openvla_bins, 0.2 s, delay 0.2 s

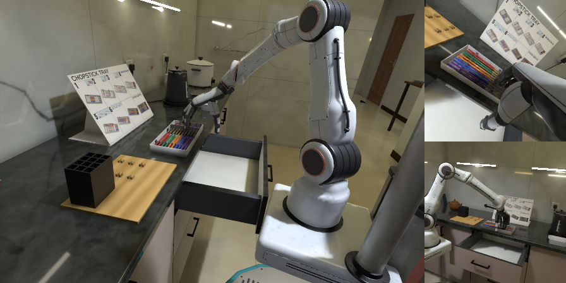R -48 -63 1090, -8 90 42, -98 -15 12, 118, tips 21 -3 177, 30 136 179, 6 137 178, -18 138 173, -40 138 151. Base. Camera 1309, 9 -90 -42

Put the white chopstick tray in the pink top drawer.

109 124 125 128 128 128 255 128 119 125 128 136 125 128 137 125 128 137 125 129 132 125 128 128 128
